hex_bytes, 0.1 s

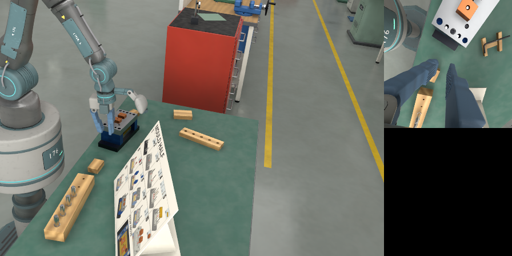R -236 797 1194, 6 100 2, 100 -6 -7, 23. Base. Camera 924, 6 53 84, 99 -11 0

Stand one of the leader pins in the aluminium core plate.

6A17A781282080572EBFB800800800
